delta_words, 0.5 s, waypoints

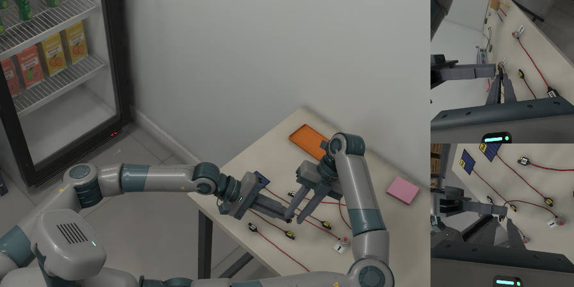R 253 1343 915, -41 89 -19, 91 38 -17, 27. L 242 1374 937, 90 40 -17, -44 85 -29, 8. Camera 1451, 2 75 66, 100 -3 0

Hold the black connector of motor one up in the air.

R right 48 up 7 away 12 tipnear 3 cw 28 tipright 16 L down 1 away 6 tipnear 20 ccw 10 tipleft 3 close 8
